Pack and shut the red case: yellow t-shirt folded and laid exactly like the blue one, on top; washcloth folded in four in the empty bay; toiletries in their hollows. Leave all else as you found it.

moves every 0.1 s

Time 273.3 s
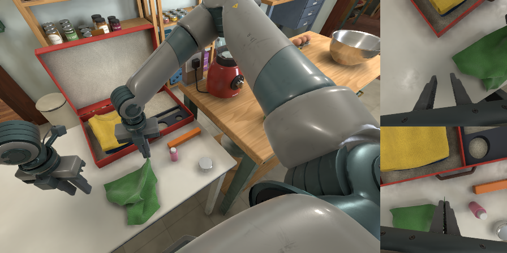C550 R459641337500600500597500523003e523529370 L415636302500600500600500506036e353536253

R508499503 L529519522500518500496
R507499503 L523522517501518500500
R507499503 L519524513501517500500
L513529509501513500500
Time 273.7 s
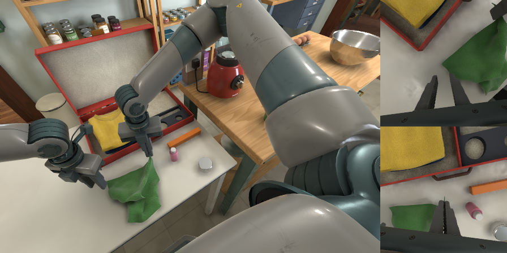C550 R461641338500600500597500523003e526529370 L423643308500600500599500486032e359541263

L510533506
L506529504
L503522501e504515506
L501513500
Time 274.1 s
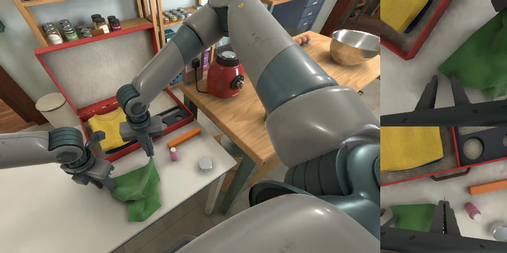C550 R462641338500600500597500523003e526529370 L425652310500600500598500480032e361548267

L501508499
hold
hold
L500502499500500500494
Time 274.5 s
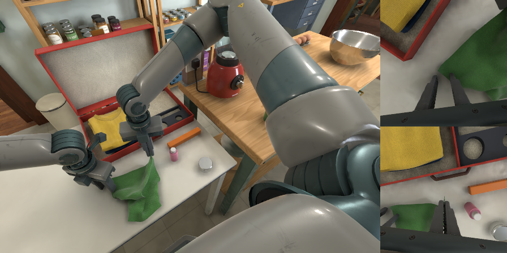C550 R462641339500600500597500523003e526529371 L425653310500600501598500480031e362548268

hold
hold
hold
L500502499500500500494
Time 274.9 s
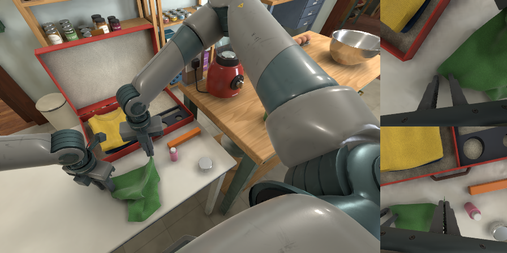C550 R462641339500600500597500523003e526529371 L425653310500600500598500480020e361548267

hold
L500502499500500501494
hold
L499502499500500501494
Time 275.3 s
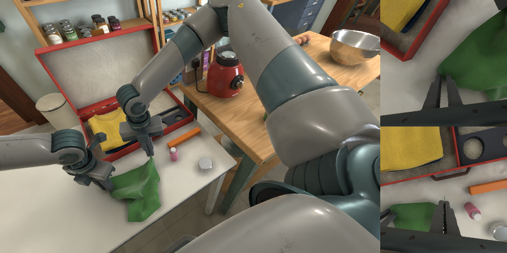C550 R462641339500600500597500523003e526529371 L425653310500600500598500480007e362549268

hold
L499502499500500500495
hold
hold
hold
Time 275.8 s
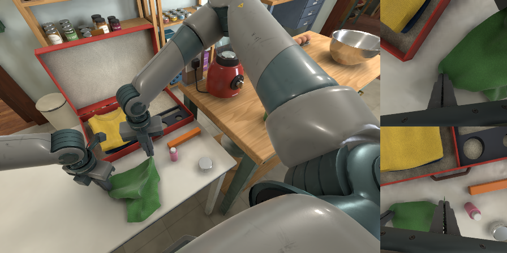C550 R462641339500600500597500523003e526529371 L425653310501600500598500480001e361549267

hold
L500500499
L500497499
L500492499
L500487498
L501487498
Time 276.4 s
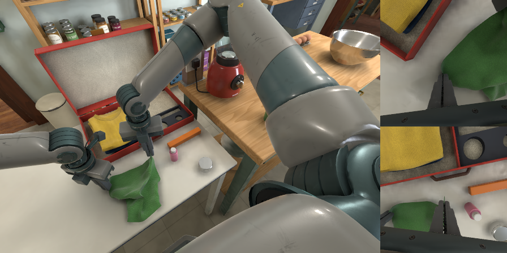C550 R462641338500600500597500523003e526529370 L425651310500600500598500480001e361547267

hold
hold
hold
hold
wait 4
